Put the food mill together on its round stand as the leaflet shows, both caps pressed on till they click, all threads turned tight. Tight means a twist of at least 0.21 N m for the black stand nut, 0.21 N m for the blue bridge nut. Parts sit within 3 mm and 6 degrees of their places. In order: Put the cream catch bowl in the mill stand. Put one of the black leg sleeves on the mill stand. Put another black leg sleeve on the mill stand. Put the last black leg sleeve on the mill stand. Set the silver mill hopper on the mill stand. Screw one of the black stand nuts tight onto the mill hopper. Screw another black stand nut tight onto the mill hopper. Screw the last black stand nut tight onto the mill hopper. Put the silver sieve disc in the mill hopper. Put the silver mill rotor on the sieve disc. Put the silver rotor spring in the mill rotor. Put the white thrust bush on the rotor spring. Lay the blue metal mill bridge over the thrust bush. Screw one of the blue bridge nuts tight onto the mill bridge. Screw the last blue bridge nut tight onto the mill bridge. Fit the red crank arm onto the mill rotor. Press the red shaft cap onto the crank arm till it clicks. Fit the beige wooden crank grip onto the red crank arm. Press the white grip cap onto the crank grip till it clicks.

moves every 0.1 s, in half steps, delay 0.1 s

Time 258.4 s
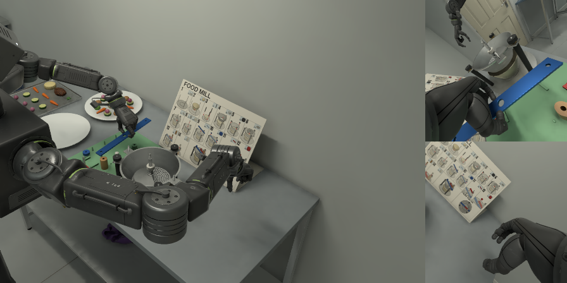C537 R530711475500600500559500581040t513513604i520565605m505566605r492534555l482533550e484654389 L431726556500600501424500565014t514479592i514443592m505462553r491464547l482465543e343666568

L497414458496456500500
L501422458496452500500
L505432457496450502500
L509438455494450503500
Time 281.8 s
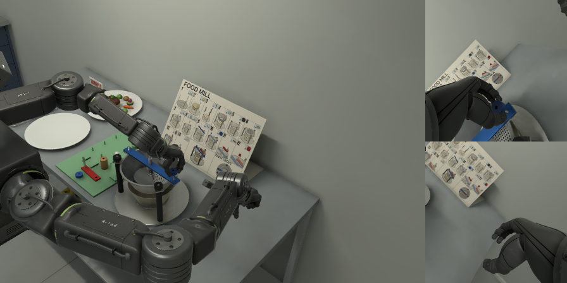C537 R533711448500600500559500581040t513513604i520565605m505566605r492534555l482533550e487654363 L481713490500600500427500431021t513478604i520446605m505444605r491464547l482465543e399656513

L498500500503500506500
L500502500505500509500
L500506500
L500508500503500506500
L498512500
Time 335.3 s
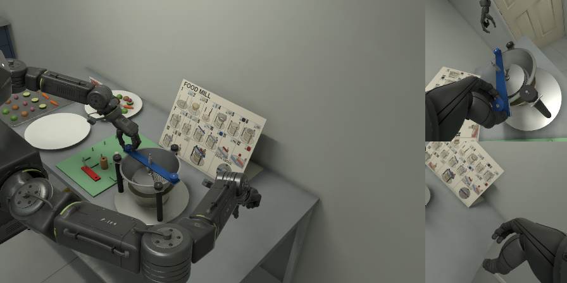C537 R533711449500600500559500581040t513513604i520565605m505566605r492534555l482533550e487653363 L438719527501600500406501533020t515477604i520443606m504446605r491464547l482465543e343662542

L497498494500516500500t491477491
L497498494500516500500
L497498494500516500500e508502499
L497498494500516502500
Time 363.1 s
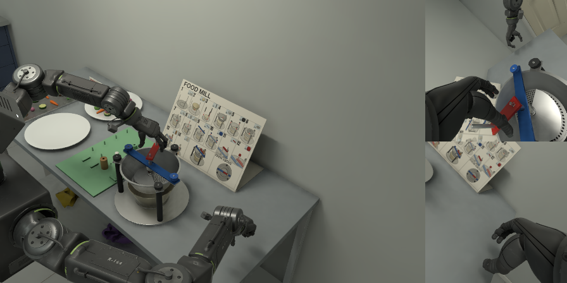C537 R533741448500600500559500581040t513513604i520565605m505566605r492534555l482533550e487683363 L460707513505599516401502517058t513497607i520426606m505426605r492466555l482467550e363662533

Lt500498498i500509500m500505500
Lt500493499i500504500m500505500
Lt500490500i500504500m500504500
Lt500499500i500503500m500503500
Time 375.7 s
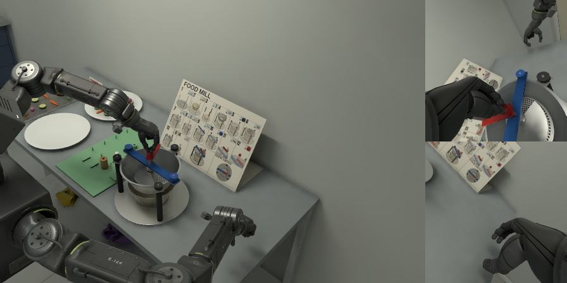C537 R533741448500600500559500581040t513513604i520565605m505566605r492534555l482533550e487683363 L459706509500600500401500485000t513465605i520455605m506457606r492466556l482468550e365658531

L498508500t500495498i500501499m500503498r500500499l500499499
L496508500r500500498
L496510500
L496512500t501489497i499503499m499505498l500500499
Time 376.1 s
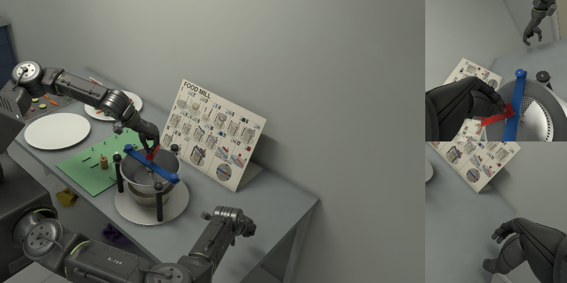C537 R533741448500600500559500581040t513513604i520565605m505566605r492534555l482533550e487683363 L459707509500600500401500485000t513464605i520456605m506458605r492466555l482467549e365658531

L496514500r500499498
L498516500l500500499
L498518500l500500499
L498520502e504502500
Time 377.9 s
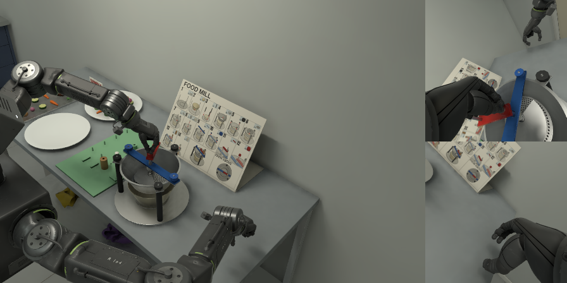C537 R533742448500600500559500581040t513513604i520565605m505566605r492534555l482533550e487683363 L459707509499600500401500485000t513463605i520456605m505459605r492466552l482467547e365657530

Lt500494497i499502499m500502499
Lr500500501
Lt500493497
Lt501489496i499504499m499505498r499500500l500500499
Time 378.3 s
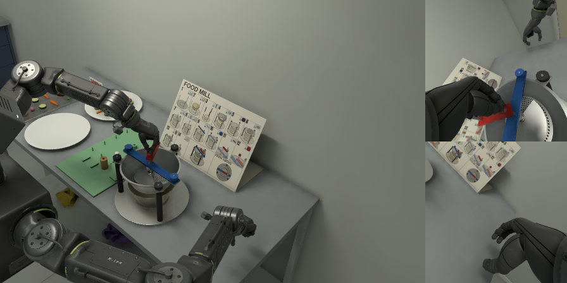C537 R533741448500600500559500581040t513513604i520565605m505566605r492534555l482533550e487683363 L459707509500600500401500485000t513463605i519456605m505458605r492466552l482467547e365657530

Lt501487495i499505498m499506497r500500498
Lt501488495m499505497
L498488498t500498498i500498500m501497499r500499500l501500500
L494478503t500514501i501486501m501484501r500500502l500500501
L481476512t500524500i502480500m501478500l501501502
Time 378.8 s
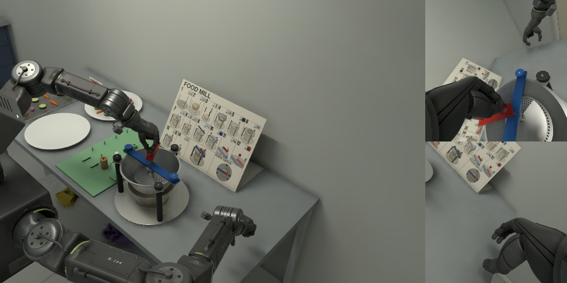C537 R533741448500600500559500581040t513513604i520565605m505566605r492534555l482533550e487683363 L459705509500600500401500485000t513463604i520453605m505455605r492465552l482467547e365657530

L461482527500498500500t499524500i500482500m500480500l500501502
L433496546t499515500m500488500r500500502l500501502e434504524
L407506565500496500500e407512531
L384518581500496500500t500502500r500500502l500500501e381524534
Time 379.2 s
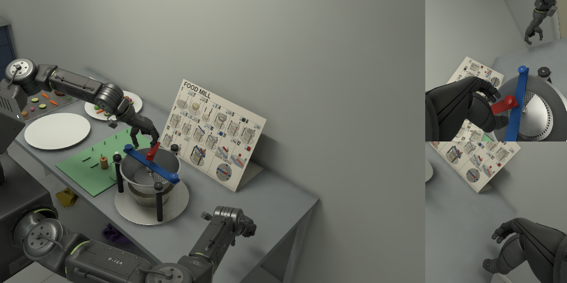C537 R533741448500600500559500581040t513513604i520565605m505566605r492534555l482533550e487683363 L453703513500600500401500484038t512486604i520435605m505435605r492466554l482468549e360657532

L369528591500494500500e365536531
L364542596500494500500e358548524
L364556596500494500500e359560516
L369574591500494500500e370568507
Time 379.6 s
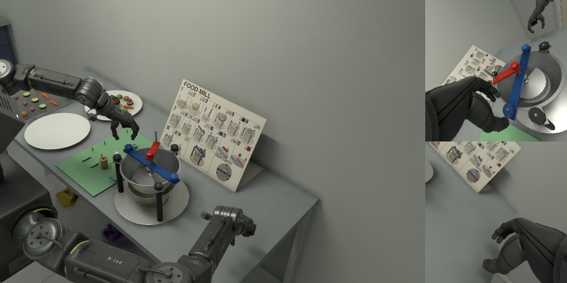C537 R533741448500600500559500581040t513513604i520565605m505566605r492534555l482533550e487683363 L431709530501600500402501481039t512486604i520435605m505435605r492466555l482468550e333664538

L377592586500494502500e379568498
L393608572500494502500
L416616558
L442614539500496502500
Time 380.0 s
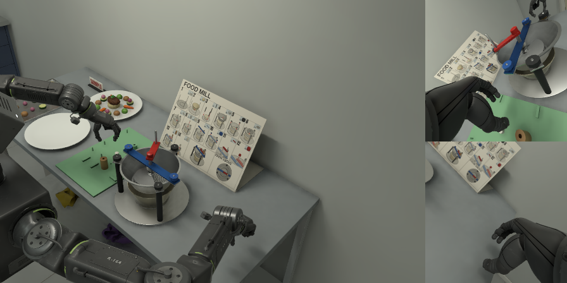C537 R533741448500600500559500581040t513513604i520565605m505566605r492534555l482533550e487683363 L413725542501600500403501478040t512487604i520435605m505435605r492466555l482468550e315675537

L462606524
L479584510500498500500
L488564503500498500500
L494542501
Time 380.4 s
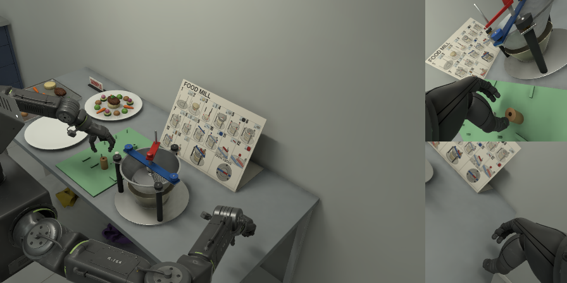C537 R533741448500600500559500581040t513513604i520565605m505566605r492534555l482533550e487683363 L409740546500600500403500476040t512487604i520435605m505435605r492466555l482468550e313681537

L496528500
L498516500
L498510498
hold
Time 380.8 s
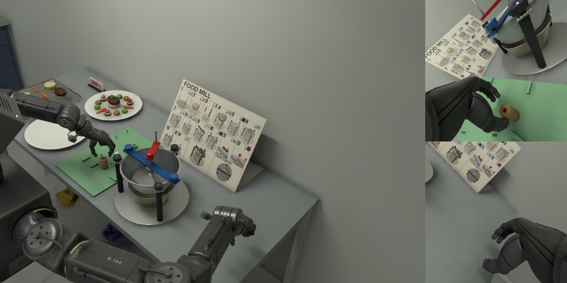C537 R533741448500600500559500581040t513513604i520565605m505566605r492534555l482533550e487683363 L408744546500600500403500476040t512487604i520435605m505435605r492466555l482468550e313683538

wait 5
L500498498
hold
hold
hold
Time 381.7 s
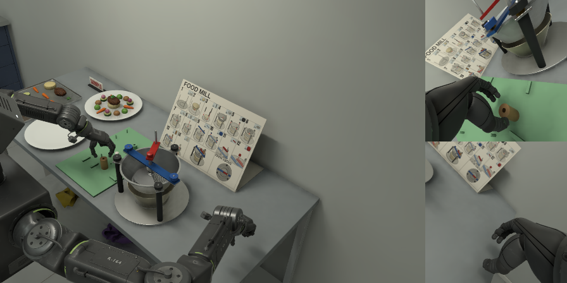C537 R533741448500600500559500581040t513513604i520565605m505566605r492534555l482533550e487683363 L409744546500600500403500476040t512487604i520435605m505435605r492466555l482468550e313683538

L500506500
L500516500e508498503
L498528500
L498534500
L498532500
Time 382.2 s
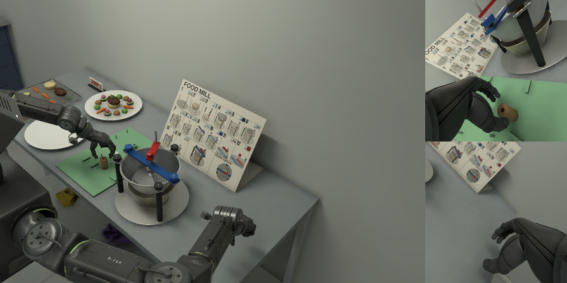C537 R533741448500600500559500581040t513513604i520565605m505566605r492534555l482533550e487683363 L409747546500600500403500476040t512487604i520435605m505435605r492466555l482468550e314683538

L498526498
L498514498
hold
hold
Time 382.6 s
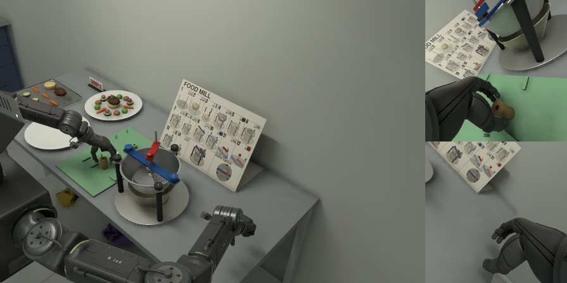C537 R533741448500600500559500581040t513513604i520565605m505566605r492534555l482533550e487683363 L409751546500600500403500476040t512487604i520435605m505435605r492466555l482468550e315684538

hold
Lt500497500i500503500m500503500
Lt500495500i500505500m500505500
Lt500495500m500505500
Lt500496500i500505500m500505500
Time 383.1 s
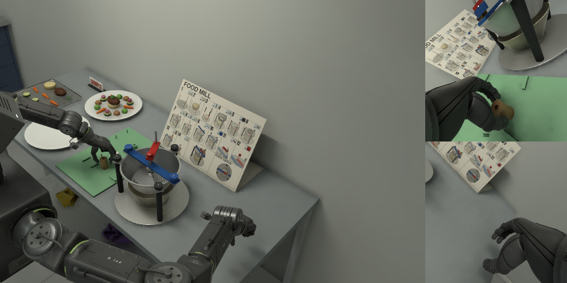C537 R533741448500600500559500581040t513513604i520565605m505566605r492534555l482533550e487683363 L409751546500600500403500476033t513484604i520438605m505438605r492466555l482468550e315684538

Lt500496500i500505500m500505500
Lt500496500i500505500m500506500
Lt500496500i500505500m500506500
Lt500496500i500505500m500503500
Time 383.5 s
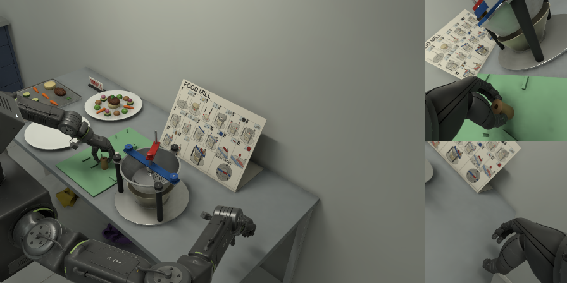C537 R533741448500600500559500581040t513513604i520565605m505566605r492534555l482533550e487683363 L409751546500600500403500476023t513480605i520444605m505444606r492466555l482468550e315684538

Lt500501500i500505500m500500499
Lt500498500i500501500m500502499
Lt500493498i500502499m500505498
Lt501487497i499503499m500507498r500500498l501499498
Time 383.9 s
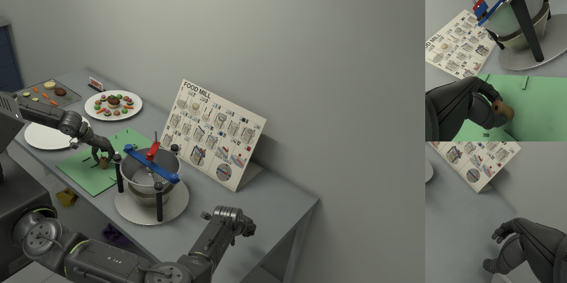C537 R533741448500600500559500581040t513513604i520565605m505566605r492534555l482533550e487683363 L409751546500600500403500476022t513480605i520447605m506445605r492466555l482468550e315684538

Lt501489498m500505499
L498488498m499506498r500500498
L500472498r500500498l500500498
L504444498i500504499r500500498
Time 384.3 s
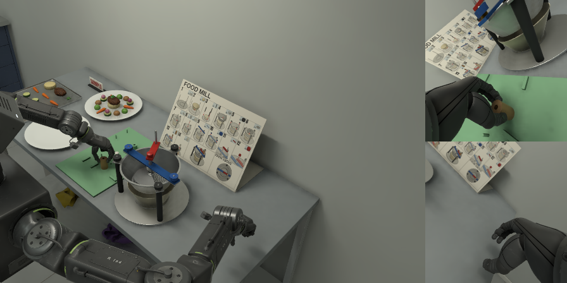C537 R533741448500600500559500581040t513513604i520565605m505566605r492534555l482533550e487683363 L409751546500600500403500476020t513478605i520446605m505445606r492466553l482467548e315684538

L511416495500498500500r500500498l500500498
L529384491m500507498r500500498l501499498e516454500
L548362482498496500500t500490498r500500498e539442504
L570352476498496500500t500489497r500500498l500499498e561430505
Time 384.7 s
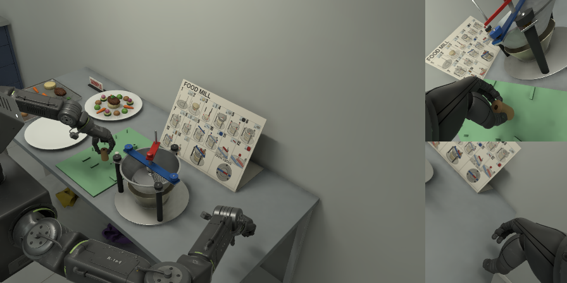C537 R533741448500600500559500581040t513513604i520565605m505566605r492534555l482533550e487683363 L413734545500600500403500475020t513479605i520447605m505445606r492466550l483466545e316678538

L585350468496496500500r500500498e583428505
L599354465498496500500t500488497i499504498m500507497r500499498e597422499
L608360462498494500500i499505498m500508497l500499499
L618368458498494500500
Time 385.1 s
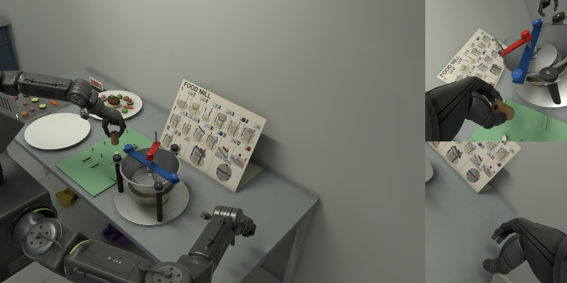C537 R533741448500600500559500581040t513513604i520565605m505566605r492534555l482533550e487683363 L425714541499600498404499473020t513478605i520447605m505445606r492465548l482466544e326669539

L624376456498494498500r499499499
L626388454498496498500t500488497
L620402454498496498500e628450459
L608424460498496498500e618458455
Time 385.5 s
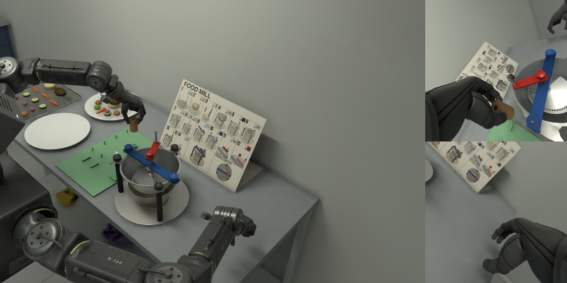C537 R533742448500600500559500581040t513513604i520565605m505566605r492534555l482533550e487683363 L448692533499600497405498470020t513478605i520447605m505445606r491464547l482465543e351656534

L595444465
L570474476
L547498485500498498500
L525514493
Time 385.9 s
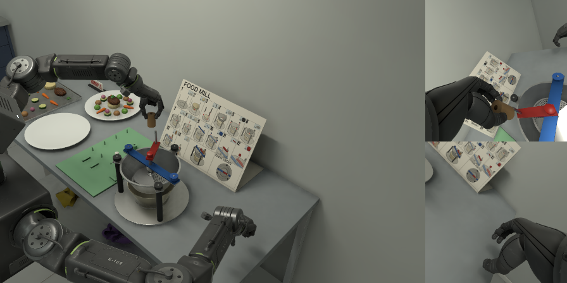C537 R533742448500600500559500581040t513513604i520565605m505566605r492534555l482533550e487683363 L461686528499600496405498468020t513478605i520447605m505445606r491464547l482465543e363653529

L510516497
L500512500
L496508498
hold
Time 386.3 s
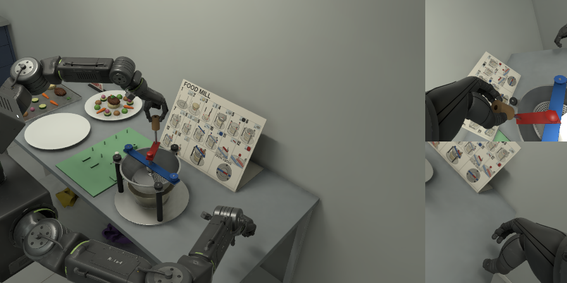C537 R533741448500600500559500581040t513513604i520565605m505566605r492534555l482533550e487683363 L463688528499600496405498468020t513478605i520447605m505445606r491464547l482465543e366654528

L496502500
hold
hold
hold
hold
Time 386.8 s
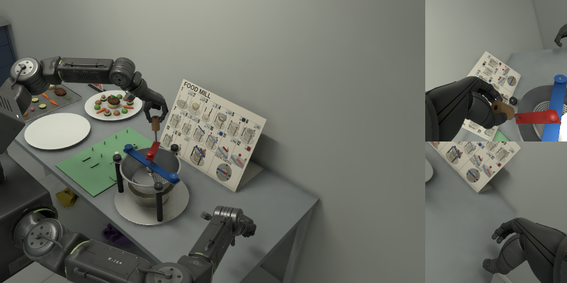C537 R533742448500600500559500581040t513513604i520565605m505566605r492534555l482533550e487683363 L463689528500600496405498468020t513478605i520447605m505445606r491464547l482465543e366654528

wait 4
L494498499502500500500
L493498495506500499500
L493498493510500501500
L495500492512500501500
L495500494512500501500
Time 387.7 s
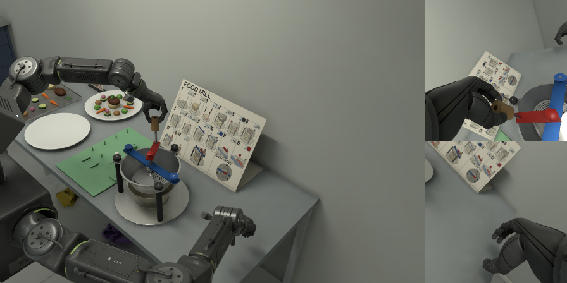C537 R533741448500600500559500581040t513513604i520565605m505566605r492534555l482533550e487683363 L463689527499600500405499468020t513478605i520447605m505445606r491464547l482465543e366653528

L498504496
L496506498
L496506498
L496504498
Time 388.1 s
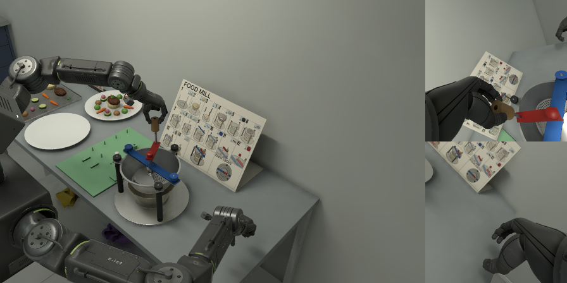C537 R533742448500600500559500581040t513513604i520565605m505566605r492534555l482533550e487683363 L463690527499600503405500468020t513478605i520447605m505445606r491464547l482465543e366652527

L496502498
L496502498
L498504500
L498504500
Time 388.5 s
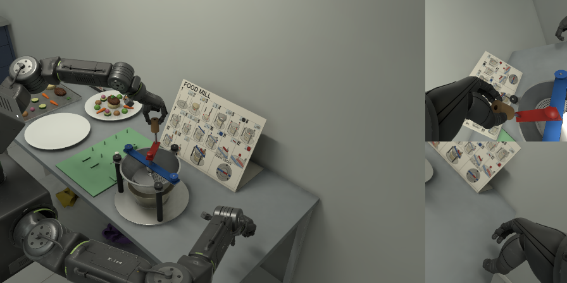C537 R533741448500600500559500581040t513513604i520565605m505566605r492534555l482533550e487683363 L463690527499600503405500468020t513478605i520447605m505445606r491464547l482465543e366652527

L498504500
L496504500
hold
L496504498i499504499m500509496
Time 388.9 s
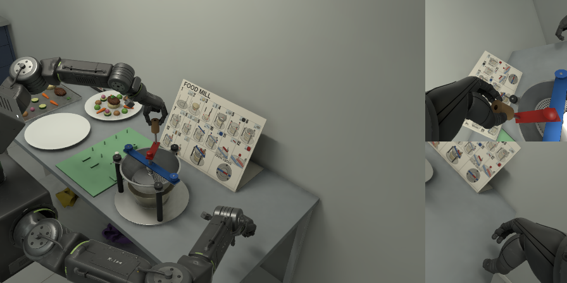C537 R533742448500600500559500581040t513513604i520565605m505566605r492534555l482533550e487683363 L463691527499600503405500468020t513478605i520447605m505445606r491464547l482465543e366653527

L496504498
L496506498
L496510500
L496498500
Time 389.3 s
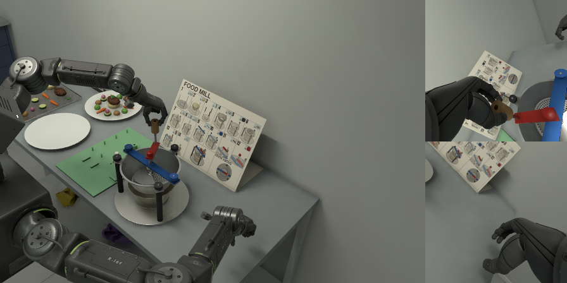C537 R533741448500600500559500581040t513513604i520565605m505566605r492534555l482533550e487683363 L463692527499600504405500468020t513479605i520447605m505446605r491464547l482465543e366653528

hold
hold
hold
hold
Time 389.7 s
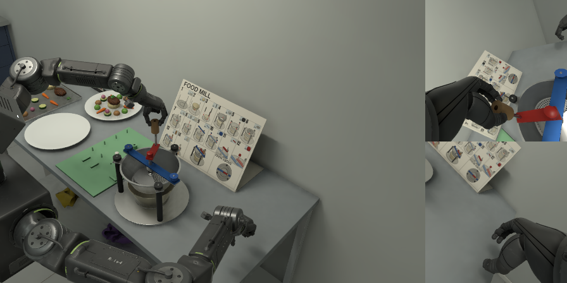C537 R533742448500600500559500581040t513513604i520565605m505566605r492534555l482533550e487683363 L463692527499600503405500468020t513479605i520447605m505446605r491464547l482465543e366653528

hold
R496486500500498500500t500503500i500497500m500497500 L496488500
R492470503500496500500t500509500i500492500m500491500 L494476505
R481444512500490500500t500512500i500488500m500488500 L483468524
R465420526500484500500t500504500i500498500m500498500 L469470546
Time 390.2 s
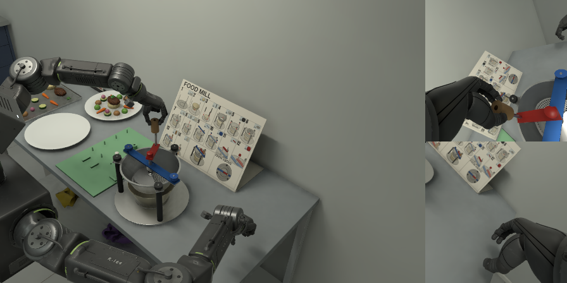C537 R533740448499600500558500581035t513516604i520562605m505563605r492534555l482533550e487683363 L463690527499600503405500468020t513479605i520447605m505446605r491464547l482465543e366653528

R439400547500476500500i500499500m500498500 L457480565
R413390568500468500500t500502500i500497500m500497500 L454492570
R393390585500462498500 L462502559
R380398594500456500500t500504500 L472508541e481508510
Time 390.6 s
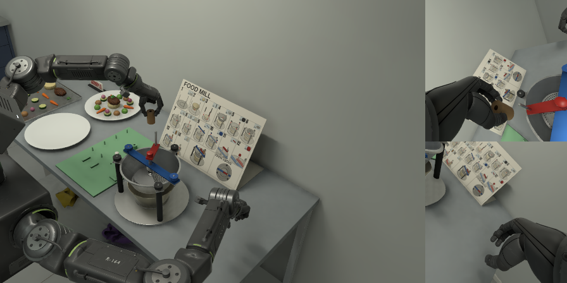C537 R523724456500600500547500588022t513522604i520556605m505556606r492534556l482533550e488678366 L457687537499600503405500468020t513479605i520447605m505446605r491464547l482465543e360655531

R372408599500454500500m500498499
R367416604500452500500t500506498i499496499m500496498r500500499l501500499
R363424606500452500500t499500500i500499500m500499500r500499500l501500500
R359432608500452500500t500504499i499498499m500498499r500500499e506442604
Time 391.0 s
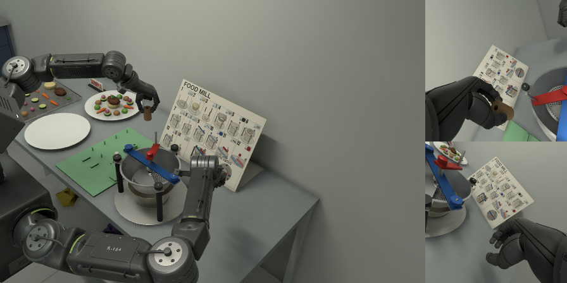C537 R504709472501600500523500597013t513527604i520552605m505552604r492534555l482533549e490670377 L455688541499600503405500468020t513479605i520447605m505446605r491464547l482465543e358655531

R358440613500452502500t501506498i499497499m500497499r500500498l500500498
R356448613500454502500t500499501i500502501m500501501r500500501l500500501
R358458611502458502500i501503501r500500501
R365470606502462502500i501503501l500500501e482464623
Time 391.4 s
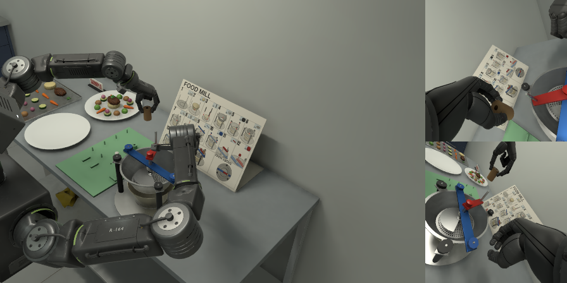C537 R482700490501600499497501600010t513529603i519551605m505551605r492534555l482533549e490662396 L455688541499600503405500468020t513479605i520447605m505446605r491464547l482465543e358655531

R380486594502468502500e478472611
R398504580502474502500m500501500
R426520557502482500500
R454530535502488500500
